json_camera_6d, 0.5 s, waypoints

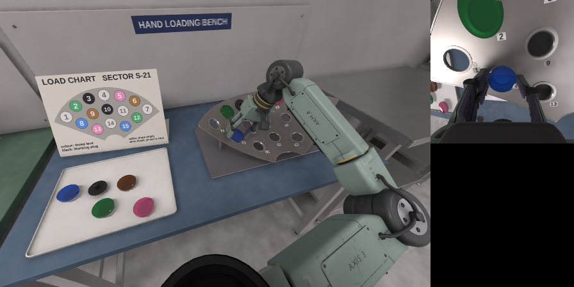R 84 -39 602, -37 55 75, 92 13 36, 57. Base. Head 0 42. Camera 1335, 0 -74 -67
{"arm": {"position": [0.084, -0.039, 0.602], "rotation": [-0.096, -0.825, 0.557, 0.924, 0.134, 0.357], "gripper": 0.057}, "base": [0.000, 0.000, 0.000], "head": [0.002, 0.738]}

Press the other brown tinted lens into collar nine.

{"arm": {"position": [0.086, -0.043, 0.597], "rotation": [-0.096, -0.825, 0.558, 0.924, 0.134, 0.358], "gripper": 0.069}, "base": [0.000, 0.000, 0.000], "head": [0.003, 0.738]}
